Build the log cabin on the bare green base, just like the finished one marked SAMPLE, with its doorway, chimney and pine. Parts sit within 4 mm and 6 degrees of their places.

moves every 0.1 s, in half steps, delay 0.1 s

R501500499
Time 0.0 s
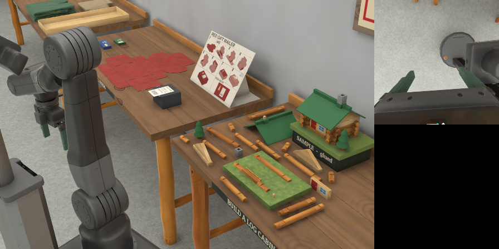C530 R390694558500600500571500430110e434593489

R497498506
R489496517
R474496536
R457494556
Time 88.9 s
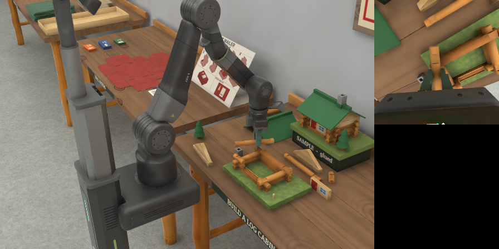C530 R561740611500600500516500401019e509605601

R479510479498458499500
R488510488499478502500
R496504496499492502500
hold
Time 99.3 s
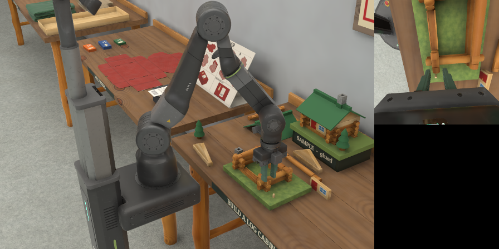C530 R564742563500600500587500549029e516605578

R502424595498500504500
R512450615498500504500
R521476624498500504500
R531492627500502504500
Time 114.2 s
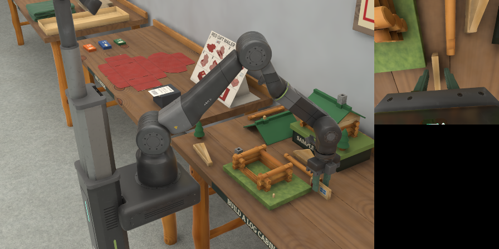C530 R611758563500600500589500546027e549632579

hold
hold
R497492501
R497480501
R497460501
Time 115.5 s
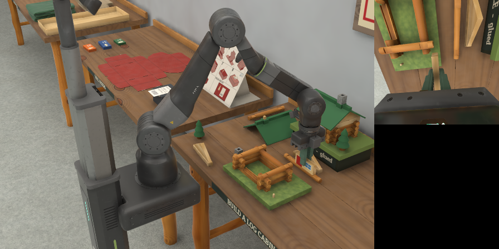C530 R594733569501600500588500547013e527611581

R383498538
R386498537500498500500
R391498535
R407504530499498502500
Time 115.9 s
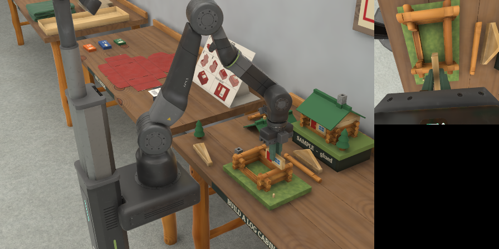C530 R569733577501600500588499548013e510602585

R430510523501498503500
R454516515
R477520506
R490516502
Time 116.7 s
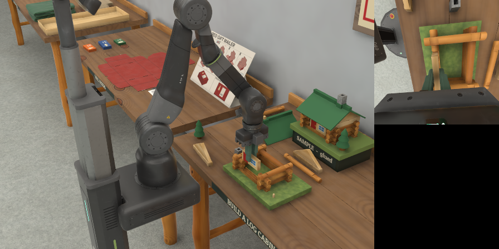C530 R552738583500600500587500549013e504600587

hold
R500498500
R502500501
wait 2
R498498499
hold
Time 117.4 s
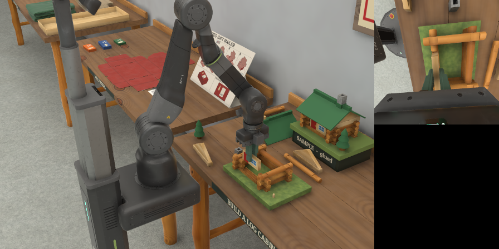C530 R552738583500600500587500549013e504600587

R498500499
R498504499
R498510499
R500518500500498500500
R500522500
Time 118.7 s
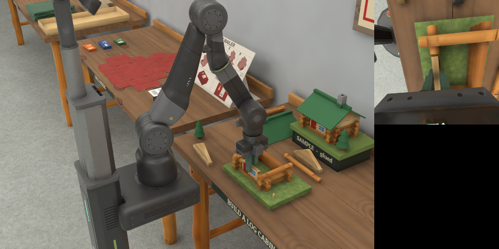C530 R552749583500600500587500550013e516606590

R498502499
hold
hold
R498502499500500500523
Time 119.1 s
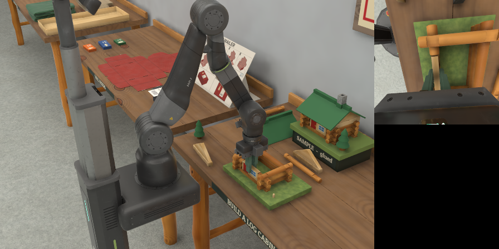C530 R552750583500600500587500550013e516606590

hold
hold
hold
hold
R499498502
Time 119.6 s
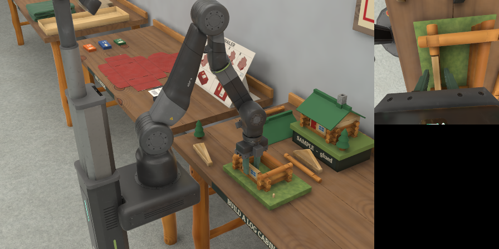C530 R552750583500600500587500550036e517606591

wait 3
R498484499500500500506
R498466499
R499448502
R499440506500504500500
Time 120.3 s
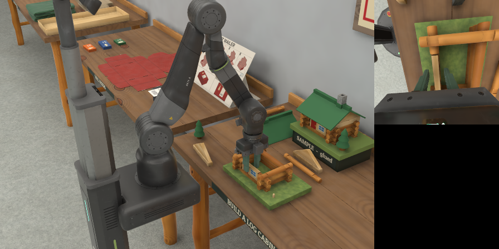C530 R552746583500600500587500550042e513604590

R504456524500510500500
R511478546500516500500
R521494575500526500500
R527498598500536500500
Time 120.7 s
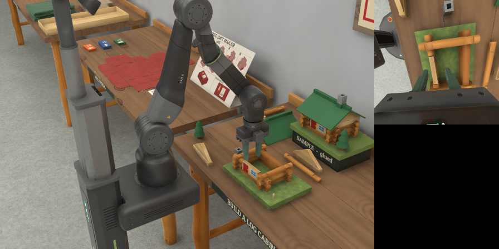C530 R553737588500600500590500543042e504600590

R531500613500542500500
R532500621502544501500
R533500623502544501500
R533498623503546499500
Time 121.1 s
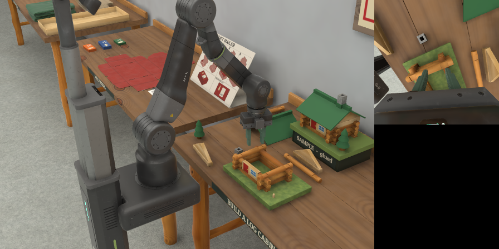C530 R560737612500600499599500514042e507603601

R533500623501546498500
R533500623500546500500
R534500624502546501500
R534498624503544499500
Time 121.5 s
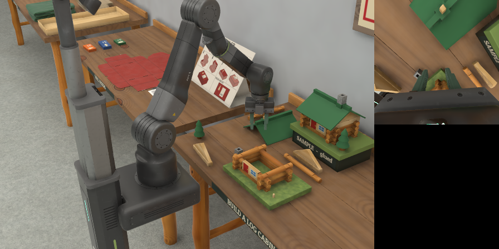C530 R568737639500600499598500479042e511610614

R533498623503544499500
R531498622503546499500
R534500622503546499500
R534504622500544500500
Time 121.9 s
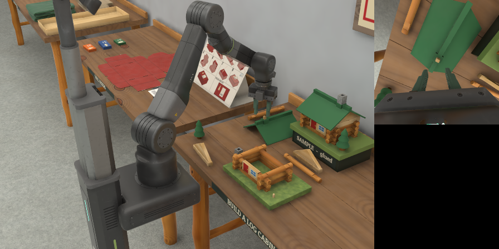C530 R575737667500600500585500447042e515619628

R534516622500544500500
R533530619503544499500
R528540605503540499500
R524544588503534499500
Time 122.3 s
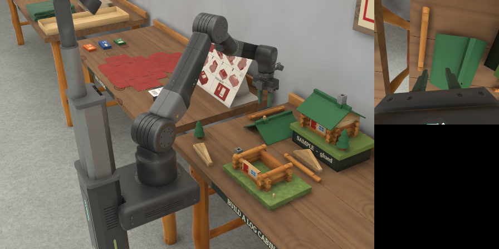C530 R582740691500600499566499425042e521635644

R517534560503524499500
R510520534503514499500
R505506513
hold
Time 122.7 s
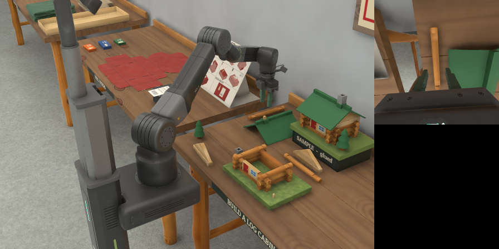C530 R587748709500600500546500411042e524649653

hold
R499498497500500500500
hold
hold
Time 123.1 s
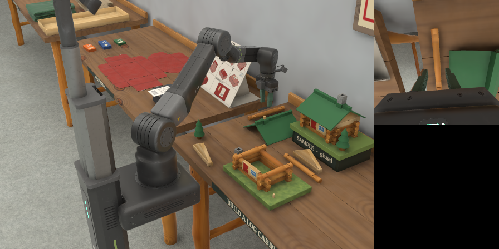C530 R587749710500600500546500411042e524650654

hold
hold
R500496496
R501496494
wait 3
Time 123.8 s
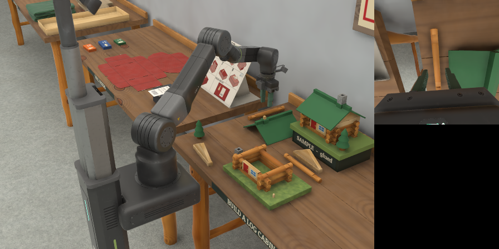C530 R587748709500600500546500411042e524650653

R503508499500502500500
R504520500
R503536499500502500500
R501546498
R499544497
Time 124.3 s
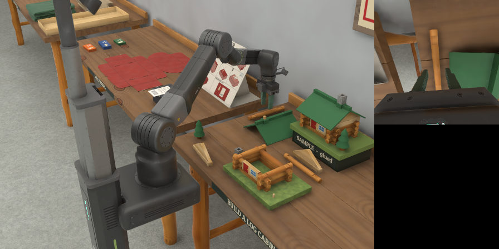C530 R588753710500600500545500411042e525653655

R499536497
R499522497
R499512497
R499504497
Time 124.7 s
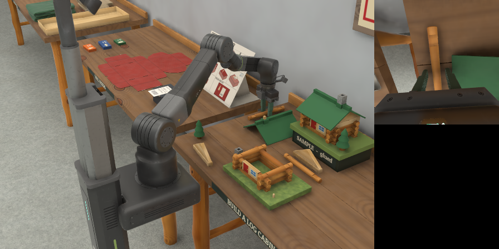C530 R588761710500600500544500410042e526657656

hold
hold
R499498497500500500460
R499498497500500500460
R499498497500500500460
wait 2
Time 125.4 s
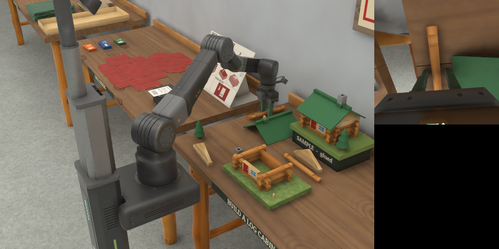C530 R588762710500600500544500410042e527658656

R498498499501500498477
hold
hold
R499490493500502500500
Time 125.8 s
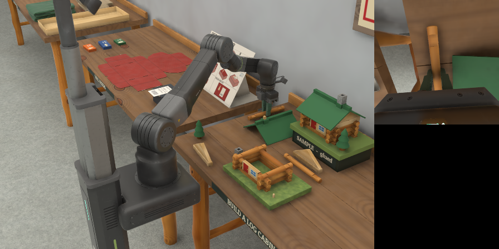C530 R588762710501600500545500410019e526658656

R496476485500506500500
R493450465500512500500
R486422442500520500500
R480408419502530501500
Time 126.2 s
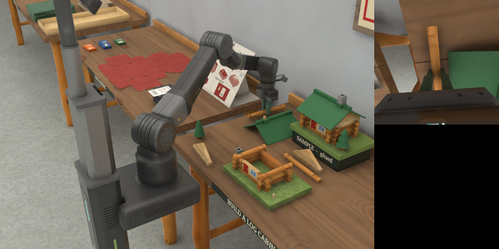C530 R587757706500600500540499408019e525652654

R476408399500538500500
R475428385499544502500
R475456378499546502500
R478478378499546502500
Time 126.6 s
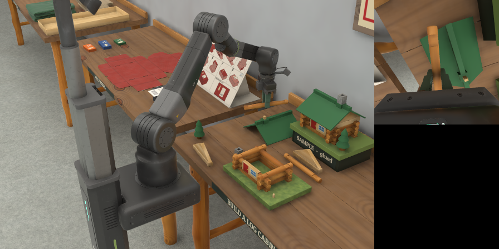C530 R582739686501600500514500401019e520629639

R480492378499546502500
R480498378498546499500
R483498378498544499500
R484498378500544500500
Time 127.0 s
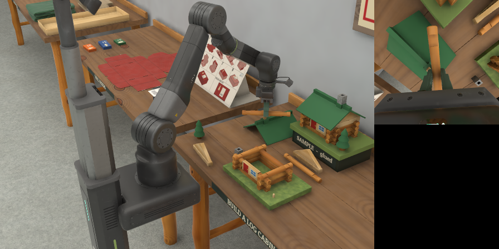C530 R578736659500600500478500402019e516617624

R486498379500546500500
R487498378499546502500
R489498378499546502500
R493500378498546499500
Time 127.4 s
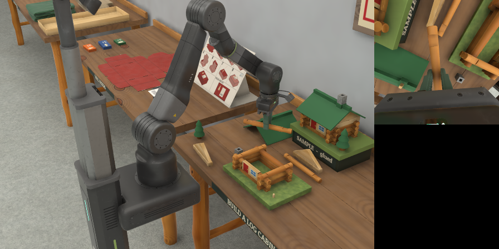C530 R575736632500600501446500416019e515610610

R495500379498544499500
R497498389498540499500
R498500405498536499500
R498506428499526502500
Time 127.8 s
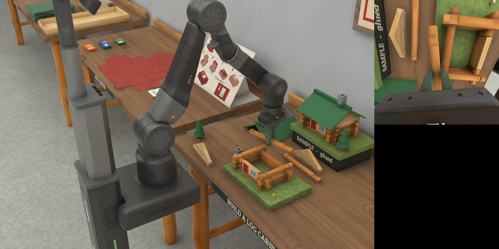C530 R574736606500600501421500438019e515606598

R501514453500516500500
R501514476498510499500
R497506492
hold
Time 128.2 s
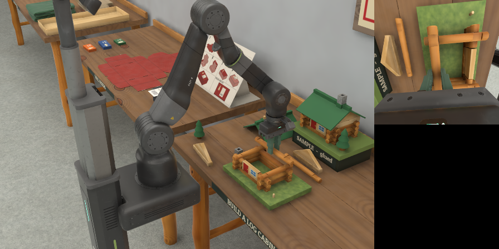C530 R574739595500600500413500451019e517607594

hold
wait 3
R499500502
hold
hold
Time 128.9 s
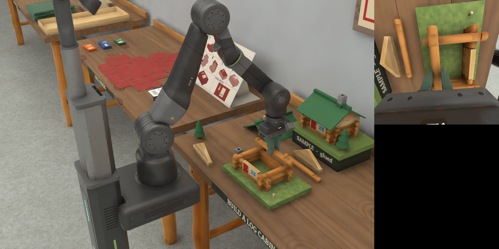C530 R574739595500600500413500451019e517607594

hold
R497504501
R496510500
R497516501
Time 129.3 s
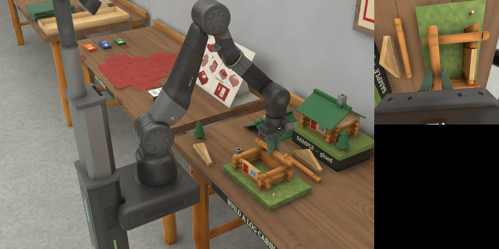C530 R574740595500600500413500451019e518607594

R497518501
R498514499
R498510499
hold
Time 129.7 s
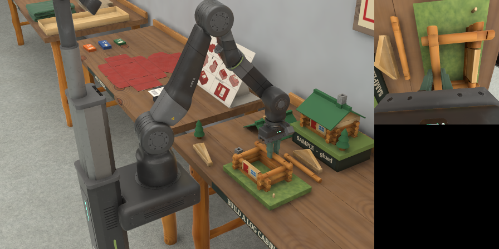C530 R574743595500600500413500451019e520609595

hold
hold
R498500499500500500523
hold
hold
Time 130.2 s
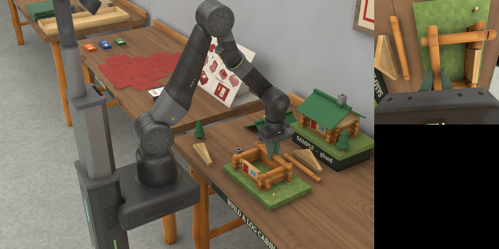C530 R574744595500600500413500451019e521609595

hold
hold
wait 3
R497482501500500500488
R500466500
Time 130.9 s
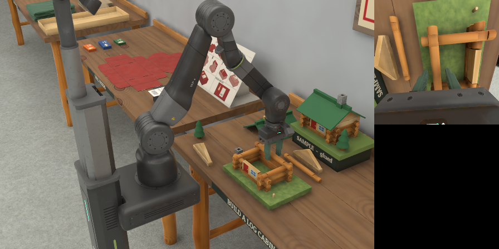C530 R574744595500600500413500451042e521609595

R508460502
R521464504
R540476504
R557492506500502500500
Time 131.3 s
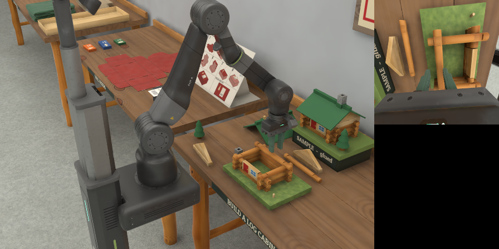C530 R577736596500600500413500451030e517607594

R576508509500504500500
R586518511501504498500
R580526510501504498500
R563528509
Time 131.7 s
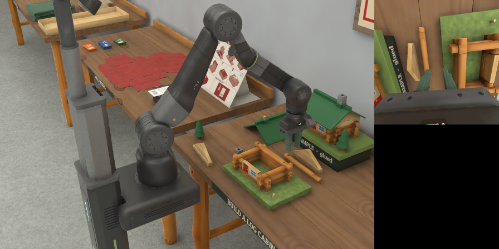C530 R595738598500600500412500453030e527613595

R542520505
R523510503
R511504501498502499500
hold
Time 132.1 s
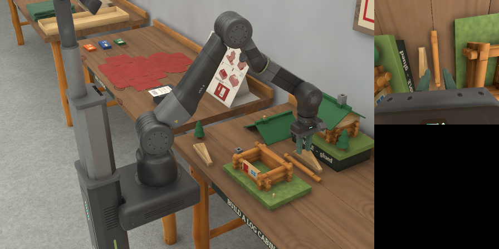C530 R603742599500600500411500454030e535620597

hold
hold
hold
R497514501
R496534500
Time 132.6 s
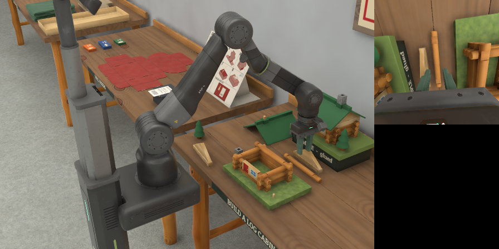C530 R603743599500600500411500455030e536620597

R498554499
R498566499
R498562499
R498548499
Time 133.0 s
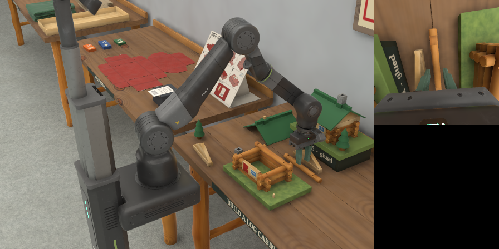C530 R603756599500600499411499455030e541626599

R498532499501500498500
R497518501
R497506501
hold
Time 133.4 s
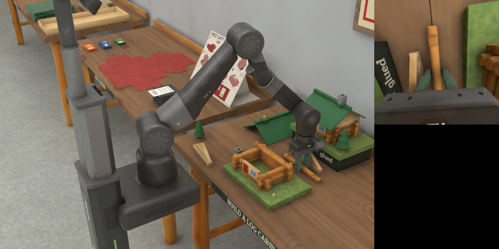C530 R603762599500600500411500455030e545630600

hold
R500500500500500500470
hold
R498498499
hold
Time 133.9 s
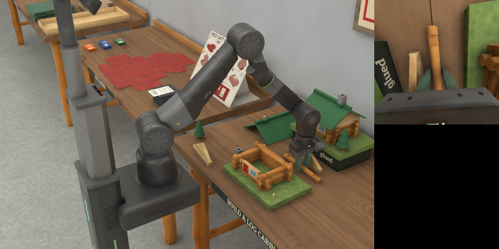C530 R603762599500600500411500455030e546631600

hold
hold
R497490501
R497476501
R492450498
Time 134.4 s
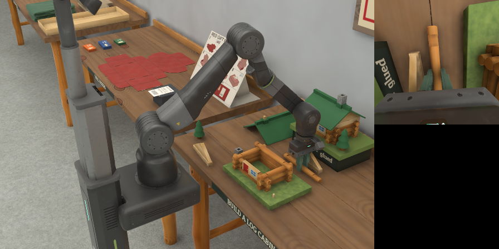C530 R603762599500600500411500455019e545630600

R480424495
R463408488
R448406483500498500500
R428424478
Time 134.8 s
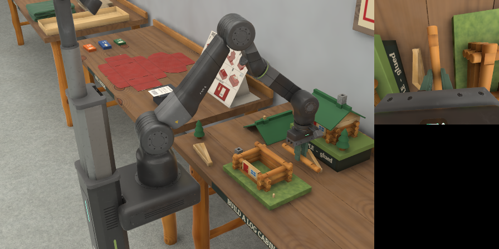C530 R601750598501600500411501455019e536620597

R412450474499498502500
R403472470
R400490468499498502500
R399498470500496500500
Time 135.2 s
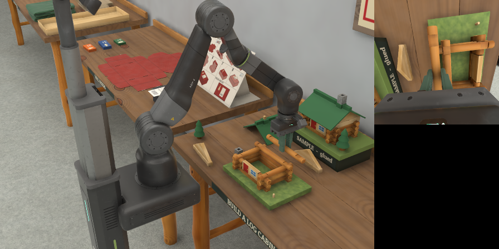C530 R581735592501600500412500453019e519607592

R401500471
R410504473499498502500
R428516478
R448520483
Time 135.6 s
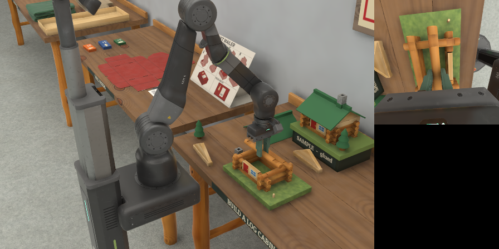C530 R560735585500600500413500451019e506601588

R467516490500498500500
R480510495
hold
hold
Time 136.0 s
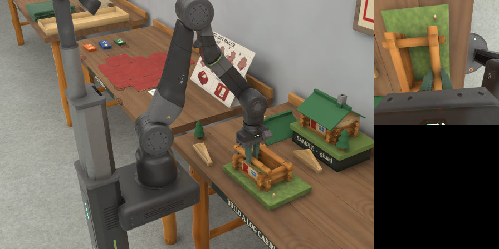C530 R552739583500600500413500450019e505600588

hold
R500506500
R500512500
R500516500
R498518499
